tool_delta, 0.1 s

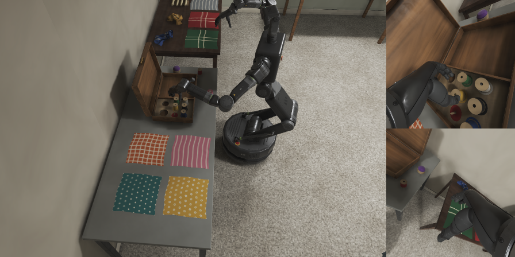R 230 1213 2046, 0 100 0, -99 0 17, 96, tips 15 -12 123, 21 106 124, 4 106 125, -13 107 122, -28 104 102. L -146 1406 1413, -1 100 0, 70 1 -71, 54, tips 15 -12 125, 24 -81 126, 6 -82 126, -10 -41 66, -21 -39 60. Base. Camera 2336, -1 78 62, 100 2 0

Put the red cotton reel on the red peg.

R500500500 L539484499500500500501t500500500i500500500m500500500r500500500l500500500
